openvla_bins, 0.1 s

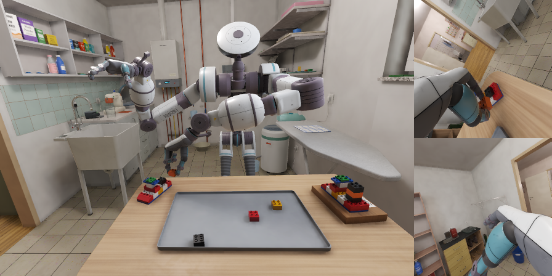R -403 -246 826, 13 76 -64, -87 -23 -44, 119, tips 21 -14 152, 30 130 154, 6 130 155. L -152 144 871, -14 99 -7, 92 10 -38, 14, tips 21 -34 153, 24 -79 154, 9 -56 78. Camera 482, -5 -95 -29

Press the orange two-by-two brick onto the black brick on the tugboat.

128 128 128 128 128 128 255 128 128 128 128 128 128 128 128 128 116 129 131 128 131 129 0 128 126 126 128 130 126 128 128 128
